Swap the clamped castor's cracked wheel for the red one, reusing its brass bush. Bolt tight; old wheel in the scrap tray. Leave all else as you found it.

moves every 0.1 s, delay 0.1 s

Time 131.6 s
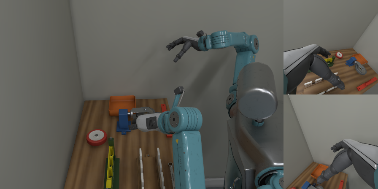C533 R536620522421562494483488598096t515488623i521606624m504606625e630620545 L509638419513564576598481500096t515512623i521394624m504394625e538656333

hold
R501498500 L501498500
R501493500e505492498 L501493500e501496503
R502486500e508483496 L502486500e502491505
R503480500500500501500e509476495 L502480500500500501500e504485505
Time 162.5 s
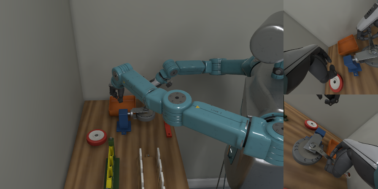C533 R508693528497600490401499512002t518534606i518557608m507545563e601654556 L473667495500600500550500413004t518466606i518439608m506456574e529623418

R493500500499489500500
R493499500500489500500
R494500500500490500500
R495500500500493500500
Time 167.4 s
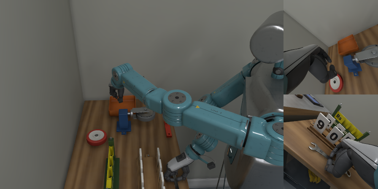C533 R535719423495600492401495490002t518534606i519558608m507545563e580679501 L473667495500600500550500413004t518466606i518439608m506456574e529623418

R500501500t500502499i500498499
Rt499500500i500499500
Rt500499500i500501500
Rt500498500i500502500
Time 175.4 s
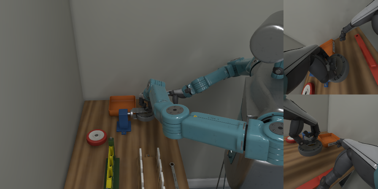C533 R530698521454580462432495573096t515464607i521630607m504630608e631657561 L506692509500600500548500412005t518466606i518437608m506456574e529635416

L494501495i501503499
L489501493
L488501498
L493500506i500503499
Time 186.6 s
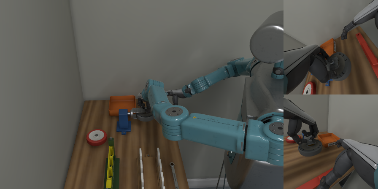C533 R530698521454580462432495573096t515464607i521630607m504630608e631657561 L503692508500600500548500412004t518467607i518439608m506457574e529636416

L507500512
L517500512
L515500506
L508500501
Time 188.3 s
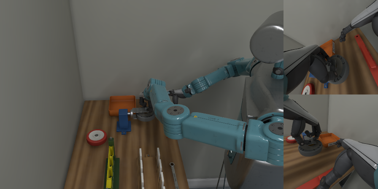C533 R530698521454580462432495573096t515464607i521630607m504630608e631657561 L506692510500600500548500412008t518470607i518436608m506457574e530636417

L497500498
hold
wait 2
Lt500495500i501505500
hold
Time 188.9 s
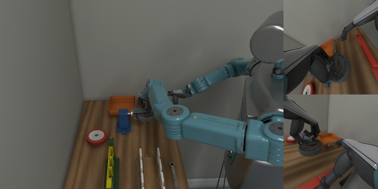C533 R530698521454580462432495573096t515464607i521630607m504630608e631657561 L505692510500600500548500412008t518469607i518436608m506457574e530636417

Li500505500
Lt500502499i500500499
Lt500500498i500502498m500500499
Lt501497497i501504497m500500497
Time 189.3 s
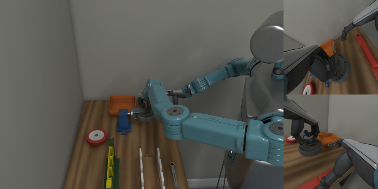C533 R530698521454580462432495573096t515464607i521630607m504630608e631657561 L505692510500600500548500412004t517467606i518439608m506457574e530636417

Lt501496498i501505498
Lt501496499m500500497
Lt500496499i501504499m500500497
Lt500498500i500503500m500500497
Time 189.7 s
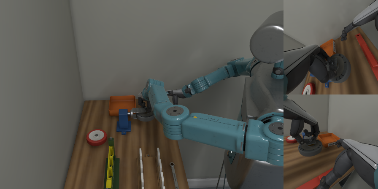C533 R530698521454580462432495573096t515464607i521630607m504630608e631657561 L505692510500600500548500412002t518466605i519441607m506456571e530636417

Lm500500497
Li500503499m500500497
L500499500t500497499i501504498m500500497
L500498500
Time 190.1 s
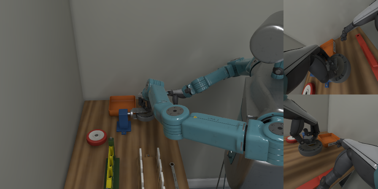C533 R530698521454580462432495573096t515464607i521630607m504630608e631657561 L505692510500600500548500412002t518466606i518441608m506456567e530636417

L500496500m500499497
L500496500
L500495500
L500496500
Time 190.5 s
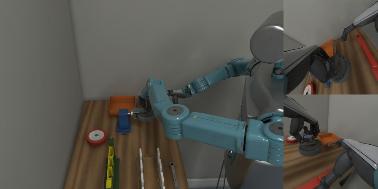C533 R530698521454580462432495573096t515464607i521630607m504630608e631657561 L505691510500600500548500412002t518466606i519442607m506455564e529635417

hold
hold
Li500503499
Lt500499500i500501500
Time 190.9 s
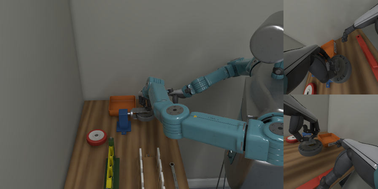C533 R530698521454580462432495573096t515464607i521630607m504630608e631657561 L505690510500600500548500412002t518466606i518442608m506455563e529635417

Lt500501500i500499500
hold
hold
hold
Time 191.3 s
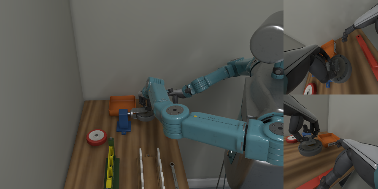C533 R530698521454580462432495573096t515464607i521630607m504630608e631657561 L505690510500600500548500412004t518467606i518440608m506455563e529635417

L503498502
L505497503
L505500503
L504505502
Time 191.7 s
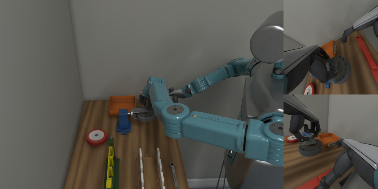C533 R530698521454580462432495573096t515464607i521630607m504630608e631657561 L507689511499600500548500412004t518467606i518440608m506455563e530635417

L503507501i500499500m500501504
L503507501m500500506
L502504501m500500506
Lm500500506
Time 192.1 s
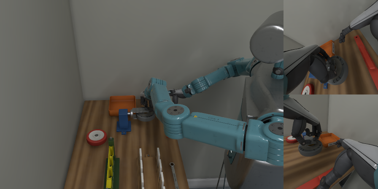C533 R530698521454580462432495573096t515464607i521630607m504630608e631657561 L508692511500600500548500412004t518467606i518439608m506456569e530636418

Lm500501505
Lm500500502
Lm500500502
L501500498
L500500495
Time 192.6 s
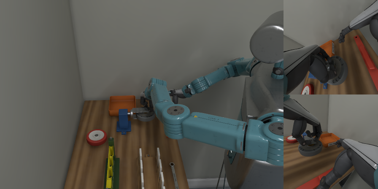C533 R530698521454580462432495573096t515464607i521630607m504630608e631657561 L508692511500600500548500412004t518467606i518439608m506457574e530636418

L491500491e495498492
L483500490e495497492
L481501495
L490501504
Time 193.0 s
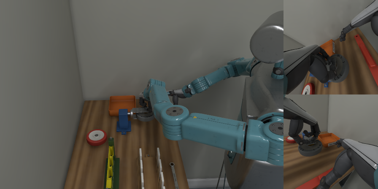C533 R531698521454580462432495573096t515464607i521630607m504630608e631657561 L504692508499600500548500412005t518467606i518438608m506457574e529636416

L507499511
L518500512
L518500505
L509500497
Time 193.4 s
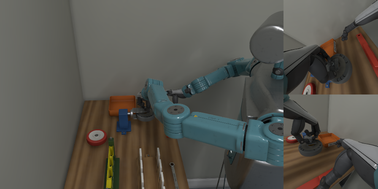C533 R530698521454580462432495573096t515464607i521630607m504630608e631657561 L507692511500600500548500412005t517468607i518439608m506457574e530636418

L493500489
L483500488
L483500495
L491500504i500502499
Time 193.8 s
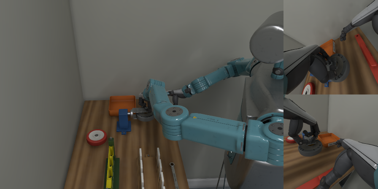C533 R530698521454580462432495573096t515464607i521630607m504630608e631657561 L504692508499600500548500412005t518467606i518438608m506457574e529636416

L506500512
L517500512
L518500505
L510500496e495496493
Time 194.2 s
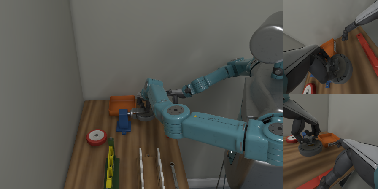C533 R530698521454580462432495573096t515464607i521630607m504630608e631657561 L507692511500600500548500412006t517468607i518439607m506457574e530636418

L494500489
L483500488
L482501495
L491501504
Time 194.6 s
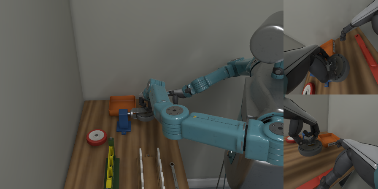C533 R530698521454580462432495573096t515464607i521630607m504630608e631657561 L504692508499600500548500412005t518467606i518438608m506457574e529635416

L507500512i500501500
L517500512
L518499505t501499500
L509499496
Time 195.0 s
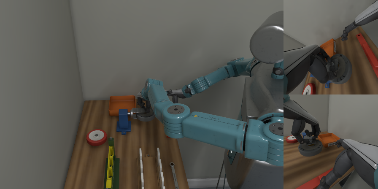C533 R530698521454580462432495573096t515464607i521630607m504630608e631657561 L507692511500600500548500412005t517468607i518439608m506457574e530636418

L493500489
L483500488
L482501495
L491501504
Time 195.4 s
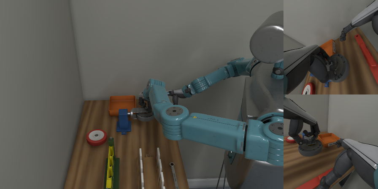C533 R530698521454580462432495573096t515464607i521630607m504630608e631657561 L504692508499600500548500412005t517467606i518438608m506457574e529636416

L507500511
L517500512
L516500507e502497503
L509499501e498496499
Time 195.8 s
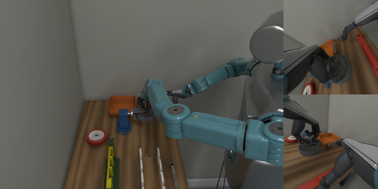C533 R530698521454580462432495573096t515464607i521630607m504630608e631657561 L507692511500600500548500412006t517468607i518439608m506457574e531636419

Le498497497
hold
hold
hold
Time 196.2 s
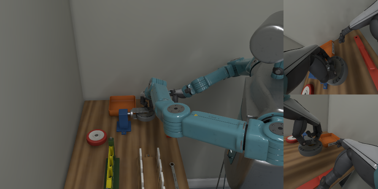C533 R530698521454580462432495573096t515464607i521630607m504630608e631657561 L508692511499600500548500412004t517467607i518439608m506457574e530635418

L500501500t500502500i499497500
hold
Lt500502500
hold
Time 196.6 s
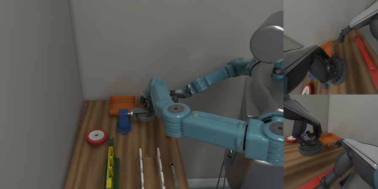C533 R530698521454580462432495573096t515464607i521630607m504630608e631657561 L508692511500600500548500412008t517469606i518436608m506456574e530635418

L499500500
L497500498
L495500497
L494500496
L494500497
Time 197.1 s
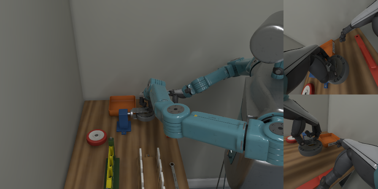C533 R530698521454580462432495573096t515464607i521630607m504630608e631657561 L506692510500600500548500412008t517469606i518436608m506456574e530635417

hold
hold
hold
Lt500495500i500505500
hold
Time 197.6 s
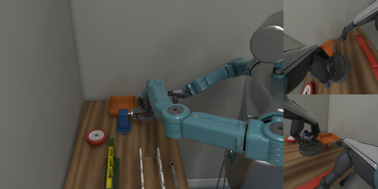C533 R530698521454580462432495573096t515464607i521630607m504630608e631657561 L505692510500600500548500412007t517468606i518437608m506457574e529635417

Li500505500
Lt501503500i501505500
Lt500502499i500502499
Lt501498498i501503497m500500498
Lt500495497i501505496m500500497
